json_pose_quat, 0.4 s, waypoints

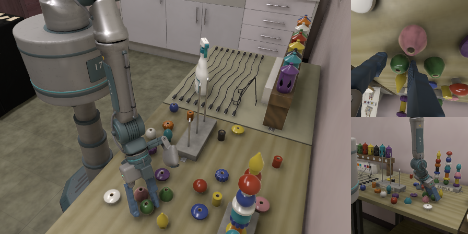R 558 -303 23, 43 -23 -88, 48 88 0, 52. Base. Camera 829 -688 731, -36 69 -62, 89 46 0
{"arm": {"position": [0.558, -0.303, 0.023], "rotation": [0.242, 0.237, 0.939, -0.061], "gripper": 0.052}, "base": [0.000, 0.000, 0.000]}

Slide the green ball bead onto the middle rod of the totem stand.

{"arm": {"position": [0.558, -0.307, 0.024], "rotation": [0.291, 0.235, 0.925, -0.071]}}
